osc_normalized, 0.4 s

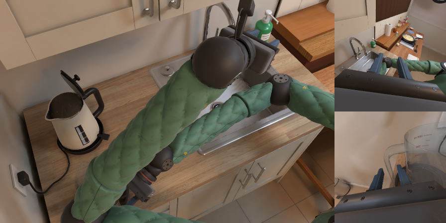R 478 599 1001, -29 90 -34, 94 32 5, 37. L 513 162 1487, 36 -85 -37, -92 -39 0, 40. Camera 155 572 1930, 52 -24 -82, -44 -90 -1

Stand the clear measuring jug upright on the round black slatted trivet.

[0.080, -0.260, 0.115, -0.018, -0.006, 0.000, 0.32, 0.002, -0.001, -0.001, 0.000, 0.000, 0.000, 0.28]
